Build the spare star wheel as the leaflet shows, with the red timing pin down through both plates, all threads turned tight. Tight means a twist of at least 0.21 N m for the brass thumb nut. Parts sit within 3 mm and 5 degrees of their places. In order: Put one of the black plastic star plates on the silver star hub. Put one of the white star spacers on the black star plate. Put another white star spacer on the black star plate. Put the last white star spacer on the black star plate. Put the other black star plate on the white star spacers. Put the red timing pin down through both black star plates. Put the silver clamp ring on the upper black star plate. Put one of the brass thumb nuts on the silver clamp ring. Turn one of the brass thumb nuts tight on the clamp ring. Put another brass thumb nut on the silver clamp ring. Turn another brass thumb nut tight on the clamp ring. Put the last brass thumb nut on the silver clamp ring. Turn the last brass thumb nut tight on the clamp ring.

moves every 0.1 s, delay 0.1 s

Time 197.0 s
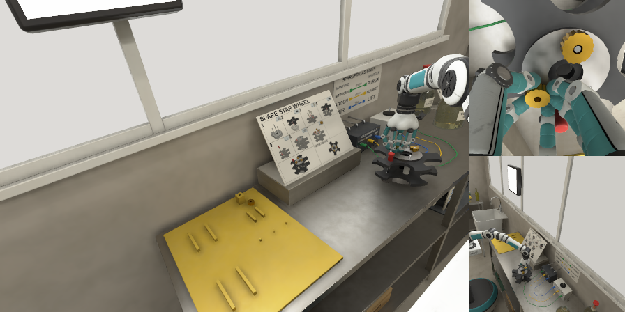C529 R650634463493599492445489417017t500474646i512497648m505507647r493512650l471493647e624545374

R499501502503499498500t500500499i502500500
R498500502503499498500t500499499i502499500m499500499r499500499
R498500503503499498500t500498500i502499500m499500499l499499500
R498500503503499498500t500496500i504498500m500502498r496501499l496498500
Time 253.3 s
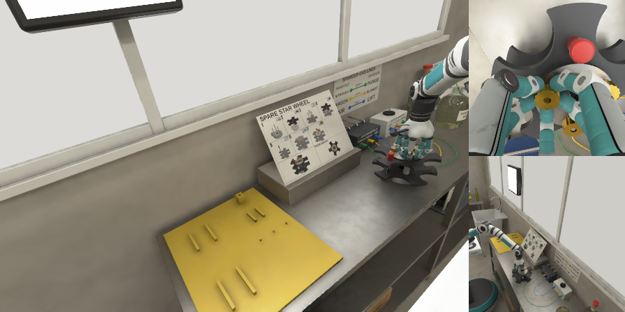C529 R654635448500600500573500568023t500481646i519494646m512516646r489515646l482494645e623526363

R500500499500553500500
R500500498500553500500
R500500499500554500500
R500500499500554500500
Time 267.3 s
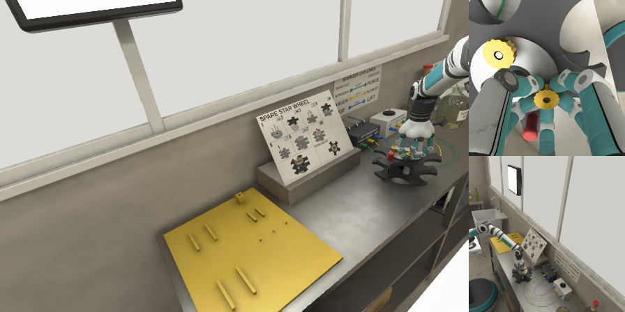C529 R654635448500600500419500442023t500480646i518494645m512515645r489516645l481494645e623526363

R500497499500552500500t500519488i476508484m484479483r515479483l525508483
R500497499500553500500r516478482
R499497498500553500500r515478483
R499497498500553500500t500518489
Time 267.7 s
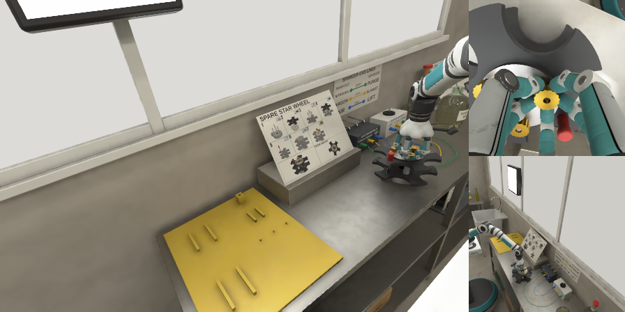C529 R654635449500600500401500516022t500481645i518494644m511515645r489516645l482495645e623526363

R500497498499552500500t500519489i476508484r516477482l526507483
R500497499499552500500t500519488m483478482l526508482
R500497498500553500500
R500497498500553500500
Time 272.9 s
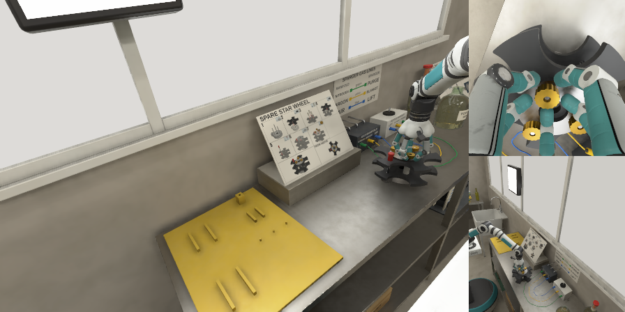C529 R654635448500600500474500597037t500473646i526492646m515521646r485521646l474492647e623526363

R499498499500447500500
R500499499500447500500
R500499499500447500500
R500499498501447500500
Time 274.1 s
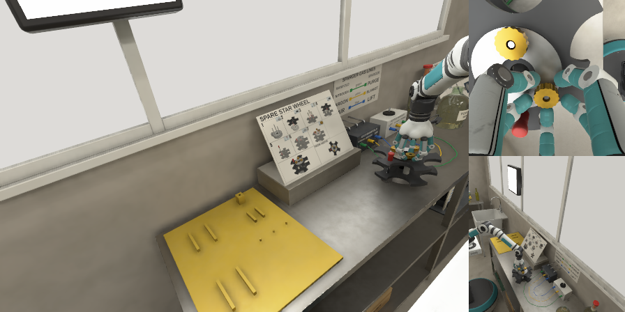C529 R654635448500600500446500416037t500473646i526492646m515521646r485521646l474492647e623526363

hold
hold
R500499498501502500500t500501500i499500500m499499500l502501500
R500499498501503500500t500505500i496501500m497496500r502497500l505502500
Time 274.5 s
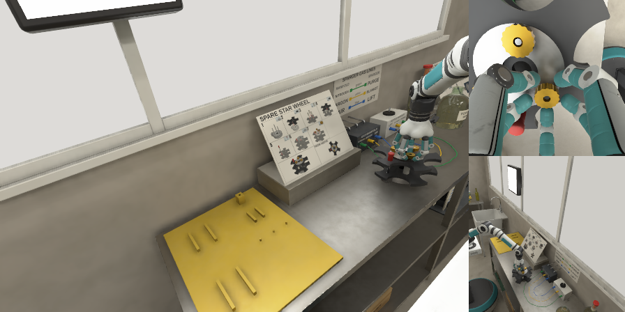C529 R654635449500600500449500414037t500473646i526492646m515521646r485521646l474492647e623526363

R500498498500505500500
R499498499500509500500t500505500i495501500m497496500l505501500
R499499499500521500500t500503500i496501500r502497500l503501500
R500499499500534500500t500505498i492502497m495494497r504494497l509502496
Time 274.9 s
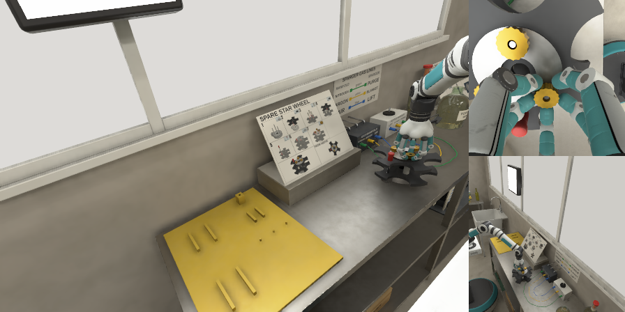C529 R654635449500600500439500421029t500478647i522493647m513518647r486519646l479493647e623526363

R500499498500544500500t500515492i480507488m487482488r512483489l521507487
R500499498500550500500t500523485i470510478m480474477r518475479l532509477
R500498498500552500500t500521487i473509481m482476479r517478482l529509479
R500497498500553500500t500519488i476508483m484478481r516480484l527509481
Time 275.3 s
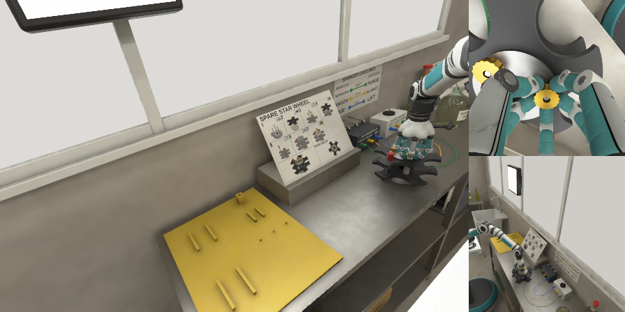C529 R654635449500600500403500476022t500481645i518494645m511516645r488515645l482494646e623526363

R500497498500553500500t500518489i476507484m485478482r516481484
R500497499500553500500m485477482
R500497499500553500500r517480483
R500497498500553500500
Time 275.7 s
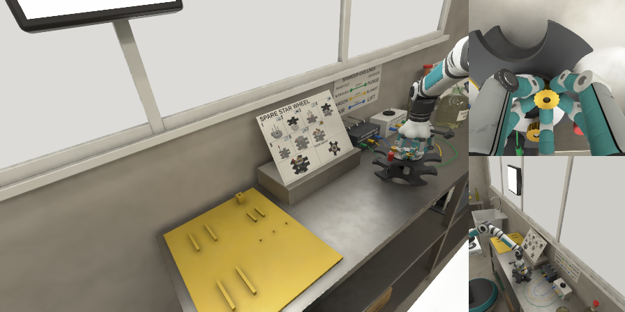C529 R654635449500600500415500552022t500481645i518494645m511516645r488515645l482494646e623526363

R500497498500552500500
R500497498500552500500
R500497498500553500500
R500497498500553500500
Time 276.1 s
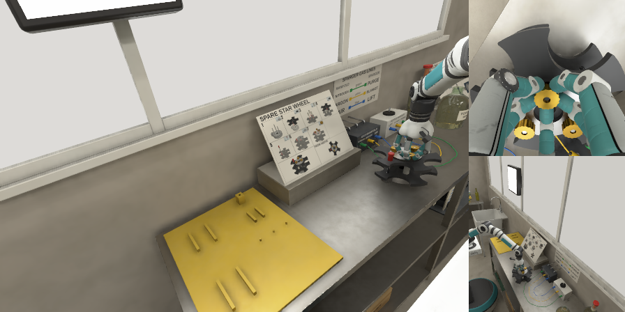C529 R654635449500600500476500597022t500481645i518494645m511516645r488516645l482494646e623526363

R500497498500553500500
R500497498500553500500t500519488i475507483m484477480
R500497498500553500500
R500497498500553500500
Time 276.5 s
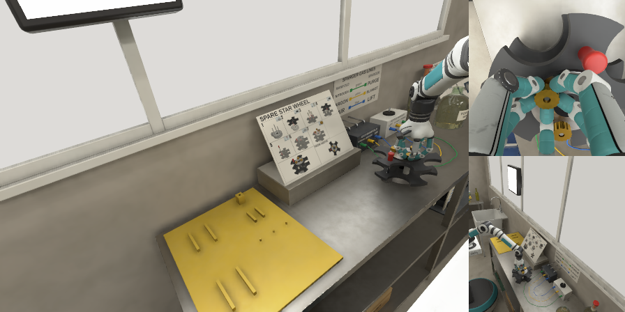C529 R654635449500600500553500585022t500481645i518494645m511516645r489516645l482494645e623526363

R500497498500552500500m484476480l528509480
R500497498500552500500
R500497498500553500500t500520488i474507482m483476480r516479483
R500497498500553500500
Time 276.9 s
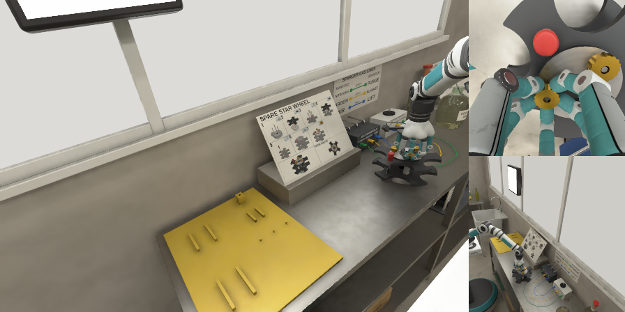C529 R654635449500600500597500523022t500481645i518494645m511515645r489516645l482495645e623526363

R500497498500553500500
R500496498500553500500
R500496498500553500500
R500497498500553500500
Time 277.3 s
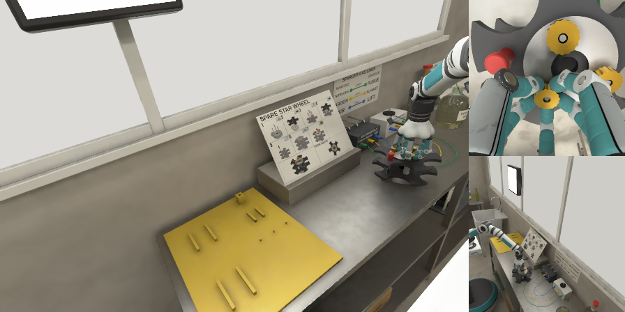C529 R654635449500600500585500447022t500481645i518494645m511515645r489515645l482494645e623526363

R500496498500553500500t500519488i475508483r516480483
R500496498500552500500
R500496498500552499500
R499496498500549499500
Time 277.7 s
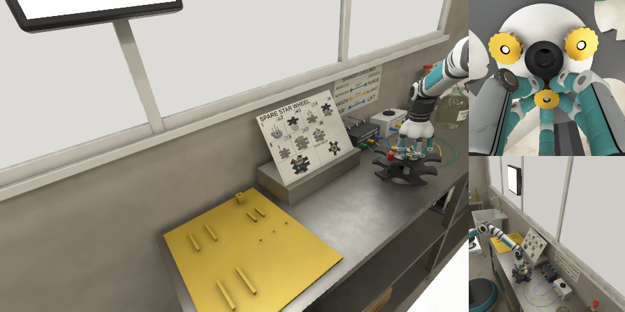C529 R654635449499600500522500402022t500481645i518494645m511515645r489515644l482494645e623526363

R499496498500531500500
R500496498500512500500
hold
hold
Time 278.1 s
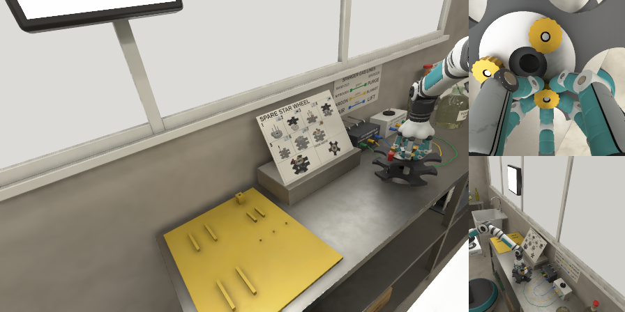C529 R654636449500600500484500401022t500481645i518494645m511515645r489515644l482494645e623526363

R500496498500498500500t500515491i480506488m487482486r513485488l522507486
R500496498500496500500t500505497i493502496m495493496r505494496l508503496
R500496498500494500500t500499500i500499500m501500500r500501500l500501500
R500497498500491500500m501500500r500501500l499500500
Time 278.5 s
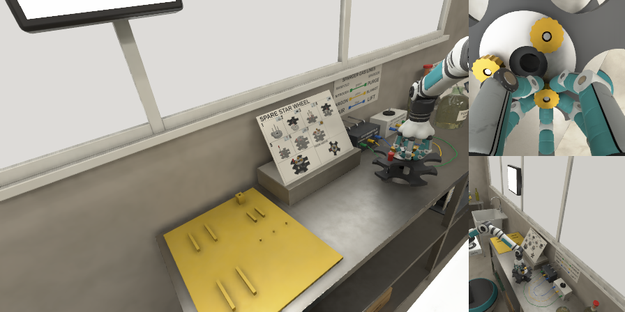C529 R654635448500600500487500401024t500480646i519494645m511516646r488515645l481493646e623526363

R499497499500479500500i500500499m501500500r500501500
R499498499500465500500t500500499i500500499m500501499l500501499
R499499499500455500500t500498499i503499499m502502499r499502499l498500499
R500499498500450500500t500497499m502503499r498503499l497500499
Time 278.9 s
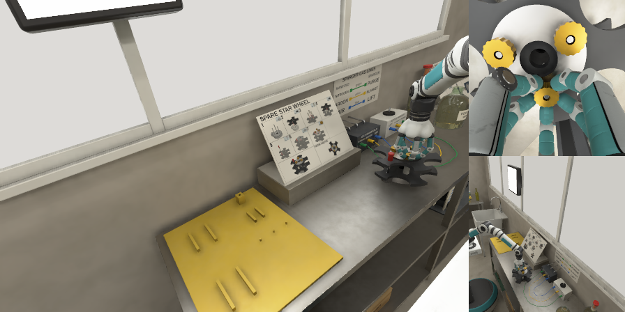C529 R654635448500600500526500403027t500478646i520493645m512517646r487517645l480493646e623526363

R500499498501448500500t500497500i503499500
R500499499501447501500r499502500
R500499499500447500500t500499501i502500501m501502501r499501502l498499501
R500499499500447500500t500498501m501502501r499502502l498499501
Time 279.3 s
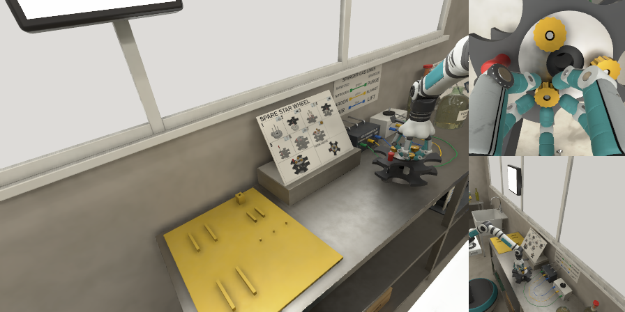C529 R654635448500600500586500449033t500475645i523492645m514520645r485519644l477493645e623526363

R499498498500447500500i502499501l498499501
R499498498500447500500m501501501
R499498499500448500500
R500499499500448500500i501500501
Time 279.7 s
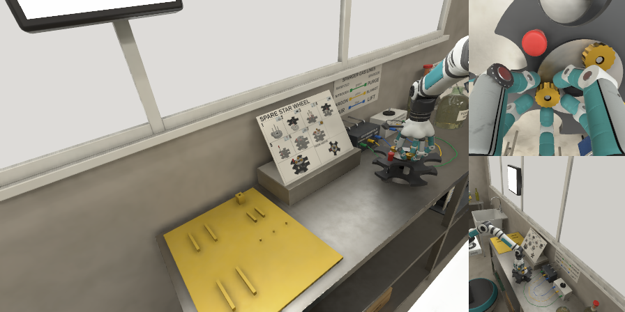C529 R654635448500600500597500526036t500474646i525492646m515521646r485521646l475492646e623526363

R500499498500447500500
R500499498500447500500
R500498499500447500500
R500498499500448500500
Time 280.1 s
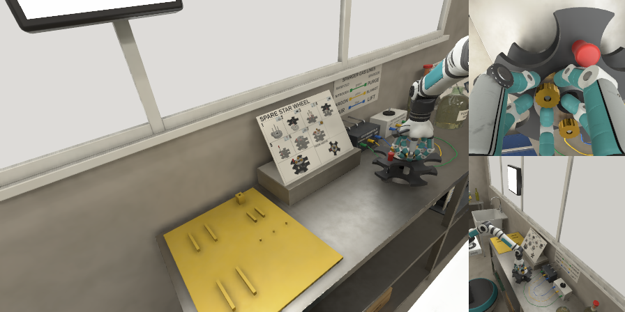C529 R654635448500600500550500587037t500473646i526492647m516522646r485521646l475492646e623526363

R499498498500448500500
R499499498500447500500
R500499499500447500500
R500498499500447500500
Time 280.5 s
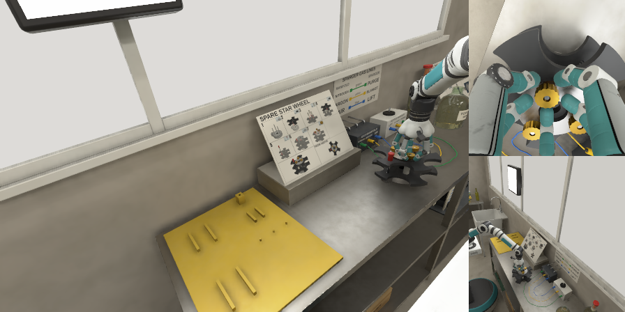C529 R654635449500600500464500593037t500473646i526492647m516522646r485521646l475492646e623526363

R500498498500447500500
R499498498500448500500
R499499499500448500500
R500499499500447500500
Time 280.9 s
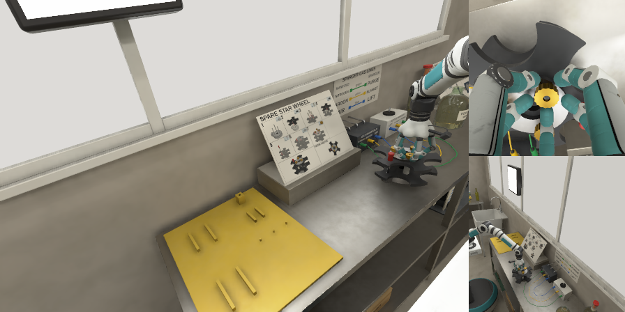C529 R654635448500600500413500550037t500473646i526492647m516522646r485521646l475492646e623526363

R500499498500447501500
R500498498501448501500
R500498498501448500500
R500498499500447500500
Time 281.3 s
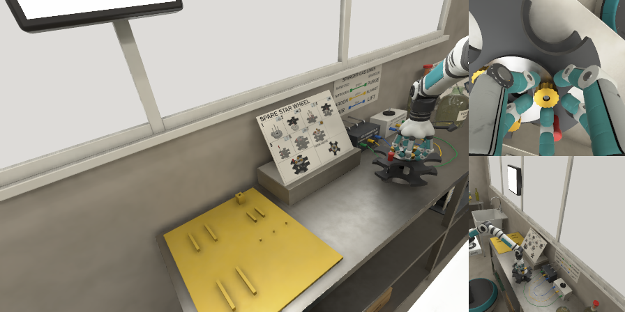C529 R654635448499600500404499473037t500473646i526492647m516522646r485521646l475492646e623526363

R499499499500447500500
R499499499501451500500
R499498498501469500500
R500498498
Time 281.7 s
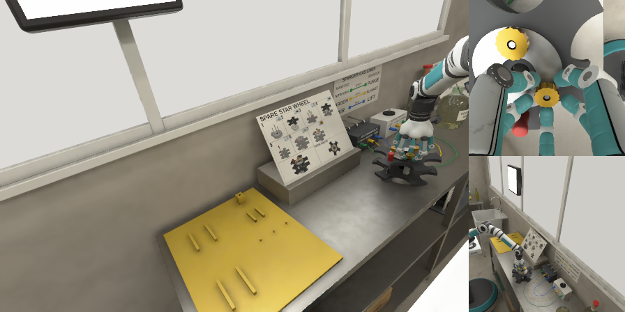C529 R654635449500600500446500416037t500473646i526492647m516522646r485521646l475492646e623526363

hold
R500499499500500500500
hold
Rt500501501i498501500m499499501r500500501l501500501
R500499498500502500500t500504501i495502500m498496501r502497501l504501501
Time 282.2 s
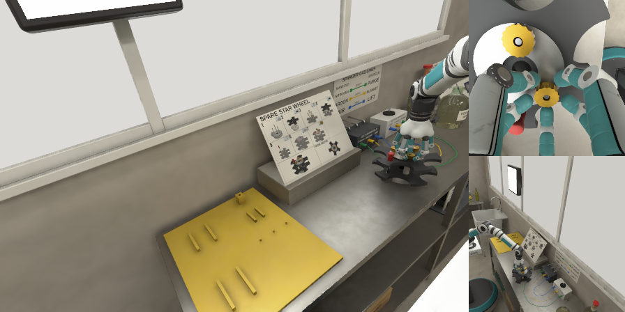C529 R654635448500600500450500414037t500473646i526492647m516522646r485521646l475492646e623526363

R500499498500503500500m497496500l504501500
R500498499500505500500t500506500i495501500m496495500r503496500l506502500
R499498499500508500500t500506499i495501499m496495499r504495499l506502499
R499499499500518500500t500503498m498497498r503497498l504501498
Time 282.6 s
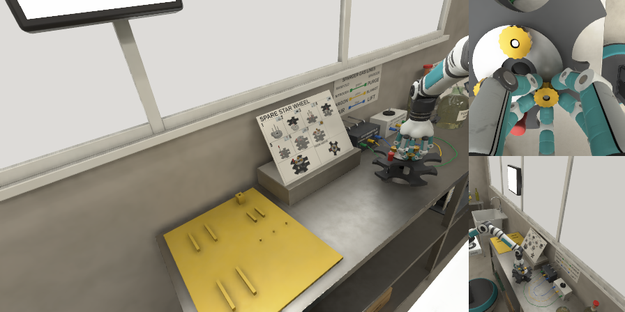C529 R654635449500600500445500417028t500478647i521493647m513518647r487518647l479493647e623526363

R499499498500529500500t500507496i490503495m493491494r507491495l510503494
R500499498500540500500t500513493i482506490m488485489r510485490l518505490
R500499498500548499500t500516492i479508487m486482487r512482488l521506487
R500498498500552499500t500515492
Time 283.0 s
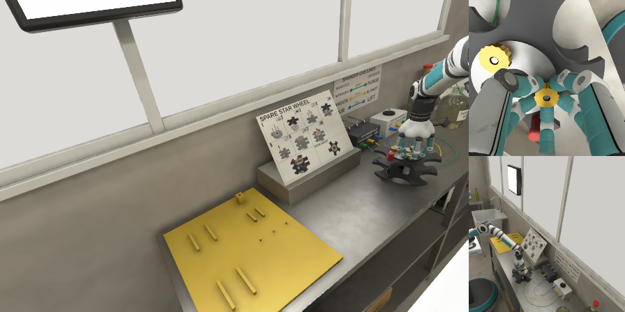C529 R654635449500600500412499452023t500480646i518494646m511515646r489516646l481494646e623526363

R500498498500552500500r512483488
R500498499500552500500
R500498499500553500500m488483488
R500498498500553500500
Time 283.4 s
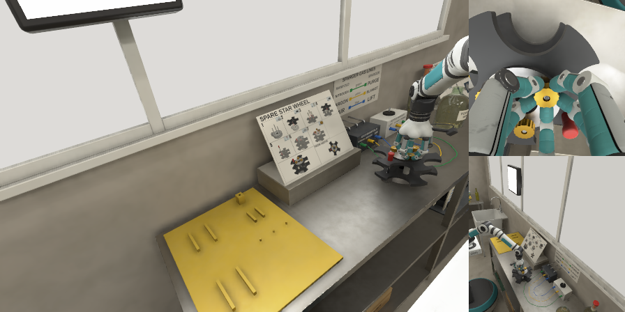C529 R654635449500600500404500528022t500481646i518494646m511515646r488515646l481494646e623526363

R500499498500553500500
R500499498500553500500
R500499498500552500500
R500499498500552500500
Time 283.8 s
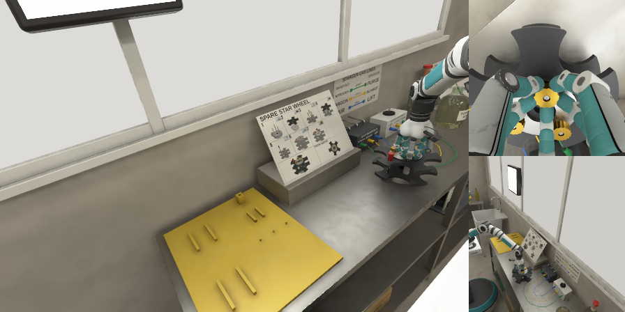C529 R654635449500600500461500592022t500481646i518494646m511515646r488515646l482494646e623526363

R500499498500553500500
R500499498500553500500
R500499498500553500500
R500499498500553500500
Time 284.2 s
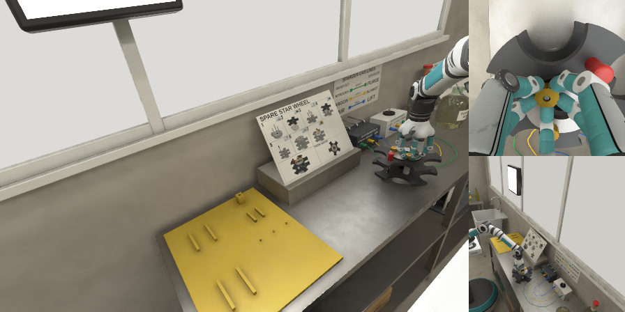C529 R654635449500600500529500596022t500481646i518494646m511515646r489515646l482494646e623526363

R500499498500552500500
R500499498500552500500
R500499498500553500500
R500499498500553500500
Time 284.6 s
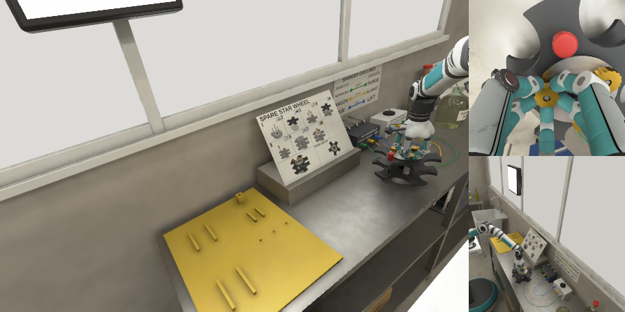C529 R654635449500600500592500538022t500481646i518494646m511515646r489515646l482494646e623526363

R500500498500553500500
R500500498500551500500
R499500498500542500500
R499500498500533500500
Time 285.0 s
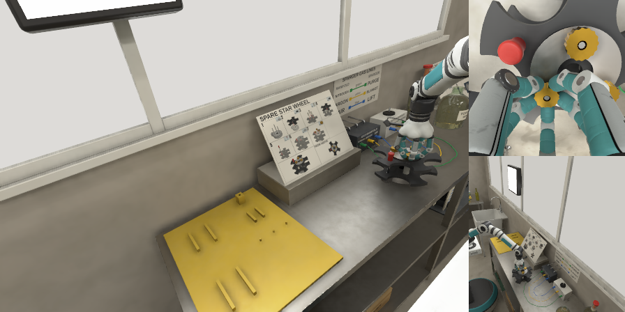C529 R654635449500600500597500474022t500481646i518493646m513514646r490516646l481495645e623526363

R500500498500529500500i480509487m485485488r509482488l520502489
R500500499500529500500
R500500499500529500500i481511487m482487488r506480489l520500490
R500500499500529500500i481513487l521498489
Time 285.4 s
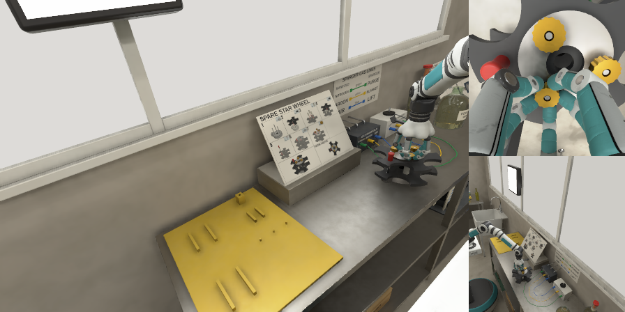C529 R654635449500600500577500436023t500480646i517490646m515513646r492517645l481498645e623526363

R500500498500529500500i483515488m480489488r504479489l522495489
R499500498500527500500i484517488r503478488l524493488
R499500498500517500500i485518488m479491489l524492488
Ri485519487m478492488r501476488l524491487
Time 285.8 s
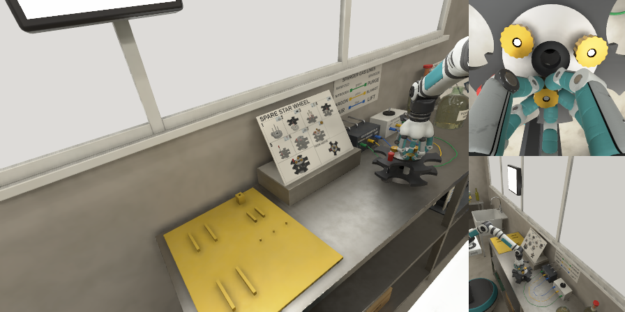C529 R654635449500600500547500412023t500481646i516489645m515511645r493518645l480499646e623526363

Ri485520487m477492488r500476488l525490487
Ri485521487r500475488l525489487
R499498498500500500500i485516489m477493489l523501487
Rt501515491i484511489r500474487l522505487
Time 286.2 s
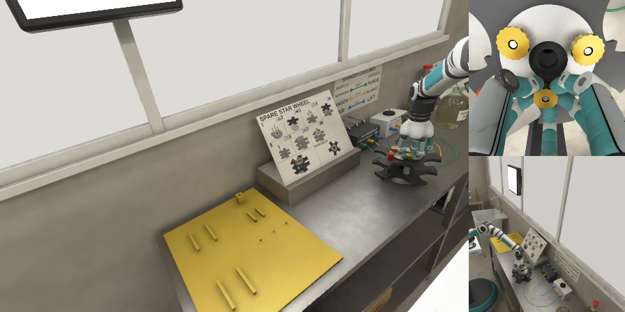C529 R654635449500600500545500411022t500480646i518497645m514512645r492518645l482488646e623526363

R499499499t501515491i484509490m480492489l522507487
Rt501516491i483508489m487488489r500475487l521508487
R500499499500500500500
Rt501516491i483507490m488487490r501474487l521509487
hold
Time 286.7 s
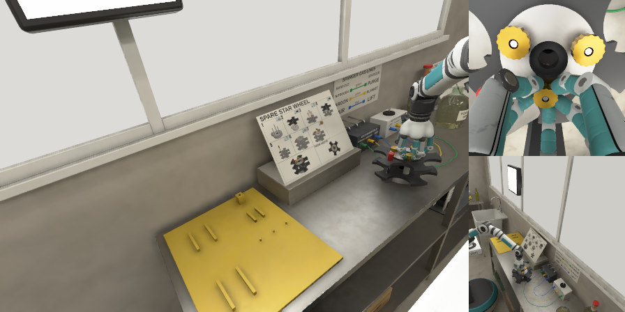C529 R654635449500600499547499412022t500480646i518497645m508516645r491517646l482489646e623527363

Rt501516491i484506490m489486490l520510487
Rt501515492i484506491m490487491r503476487l519510488
Rt500507496i492503496m495494496r504490495l510505495
Rt500499500i499500500m499500500r503502500l500499500
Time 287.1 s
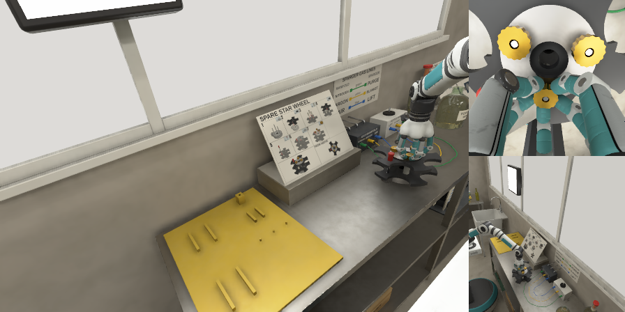C529 R654635449500600499547499412022t500481646i518497645m508516645r485513646l482490646e623527363

Ri501500500m499500500r502502500
R500499498t500499500m500500499r502502500l499499500
Rt500499499i501500499m500500499r502502499
Rt500499499i501500499m500501499r502503499l499499499
Rt500496500i504499500m502504500r501506500l496498500
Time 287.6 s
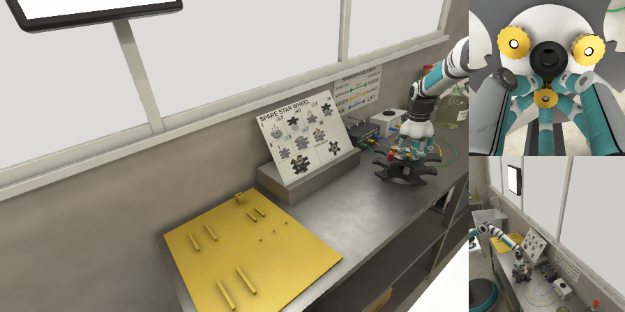C529 R654635449500600499546499411026t500478646i520496645m510517646r487517646l480489647e623527363

Ri504499500m502504500r500506500l495498500
Rr499503500l496499500
Ri502498500m503502500r498501500l498502500
Rt500499500i502497501m503501501r497500501l499503500
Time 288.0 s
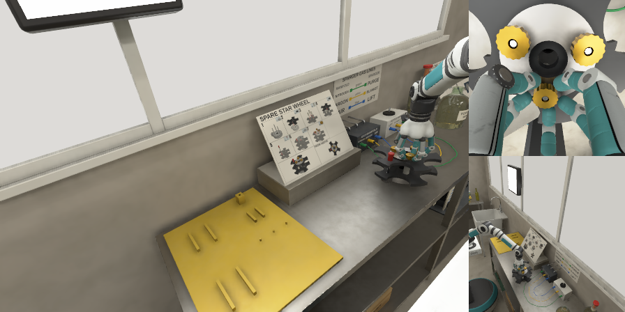C529 R654635449500600499546499411034t500475646i523495645m511521645r487522646l476487646e623527363

Rm503501501l499503500
Rm503500501l499502500
Rt500499501i501499501
Ri501499501r500499500
Rt500503500i498500500m498497500r502497500l503502500
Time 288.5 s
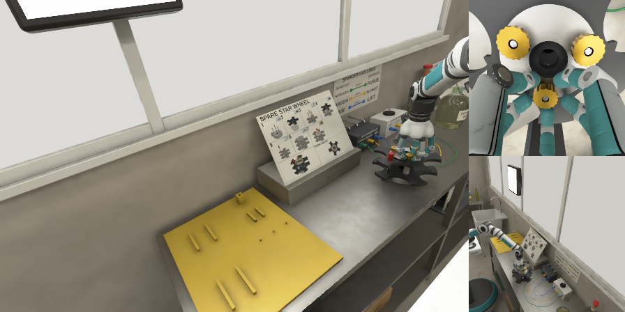C529 R654635449500600499546499411038t500473647i525492646m516521646r485522647l474491646e623527363

Rt500505500i496501500m496495500r502496500l506503500
Rt500505500i495502500m497496500r503496500l509503500
Rt500505500m497496500r503496500l504501500
Rt500505500i495502500m497496500r503496500l500500499
Rt500503500i495501500r503496500l499500499
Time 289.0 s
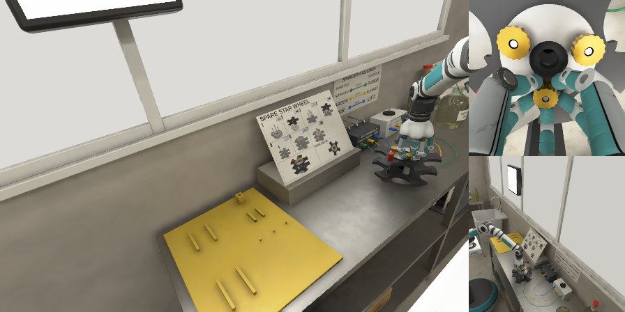C529 R654635449500600499546499411028t500478647i521493647m512517646r487518647l479493647e623527363

Rt500504498i495501497m497496497r503495497l508502497
Rt500509494i489503493m493491493r507489492l515505493
Rt500513492i485505490m491487490r510486489l520506490
Ri486505492r510487491l518506491
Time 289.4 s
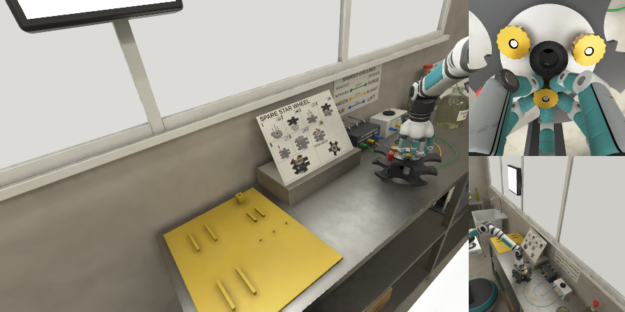C529 R654635449500600499546499411023t500480646i518494646m511515646r489516646l480493646e623527363

Rt500512494m491488492l517506491
hold
Ri485504492r509486491l518506491
hold
R499498499501506500500t500514492i483505490m489485489r511484489l520507488
R499498498501513500500t500516491i481506488m488483488r512482487l522507486
R499499498500516500500t500514492i483505490m489485489r510484489l520506488
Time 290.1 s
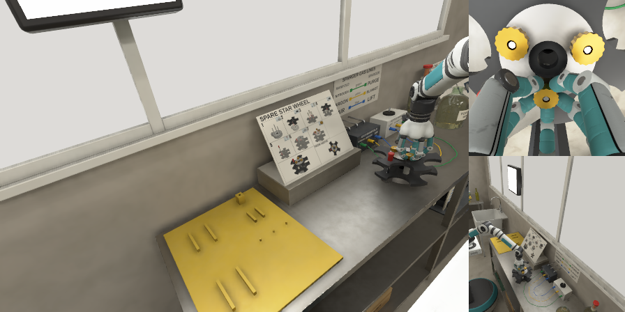C529 R654636449500600500540500409022t500480646i518494645m511514645r490516646l481495646e623526363

R499499499500517500500t500512494i486506492m489488491r507485491l517504491
R499498499500517500500t500514493i484508490m486487490r507483490l520503490
R499498498500517500500t500515491i482510488m483486487r507480488l522501488
R500499498500514500500t500517490i481512487m481486486r506479487l523500487
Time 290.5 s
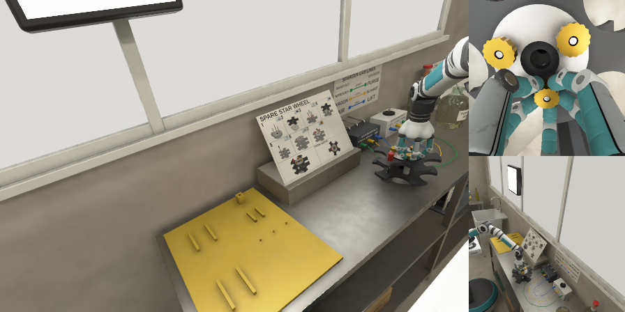C529 R654636449500600500517500401023t500480646i517491645m514513646r493517645l481498646e623526363

R500498498500510500500i481513487r505478487l523498487
R500499498500499500500t500516491i482514487m479488487r503477488l523496488
Ri482516487m478489487l524494487
hold
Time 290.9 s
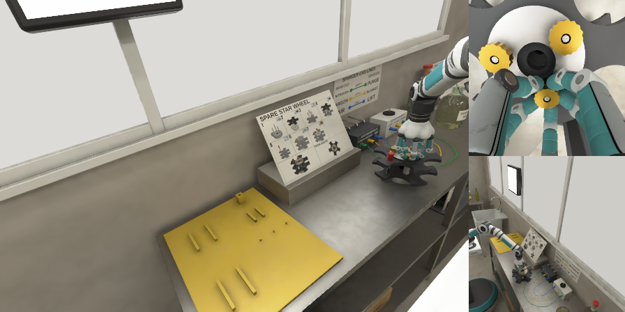C529 R654636448500600500511500401022t500480646i517491645m515512645r493517645l482498646e623526363

Ri483516487r502477488l524494487
hold
Rt500514492i485514489m481490489r502479490l522494489
Rt500506497i493506496m492495496r502492496l509499496
Rt500499500i500500501m500500501r500501500l500501500
R499499499i501500500m500501500l499500500
Rm500501500r499500500
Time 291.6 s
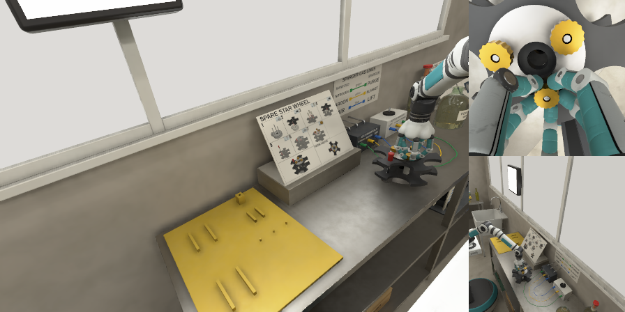C529 R654635448500600500511500401026t500478646i518489646m516513646r493519646l480498646e623526363

Rt500500499i501501499m500501499r499500499l500499499
Rt500498499i502500499m500502499r498501499l498498499
Rt500495500i505500500m501506500r495503500l495496500
Rt500494501i507501501m501508501r492504501l494495501
Rt500497501i505502501m500507501r494502502l496496501
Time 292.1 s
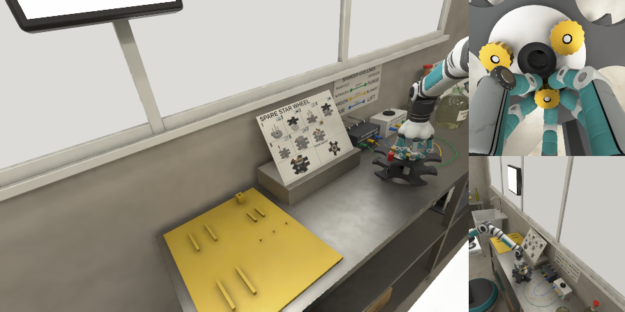C529 R654636449500600500511500401029t500476646i520489645m517515645r491520645l478497645e623526363

Rm499504501r496501501l498497501
hold
hold
R500489498t500497500i503499500m501502500r497502500l497499500
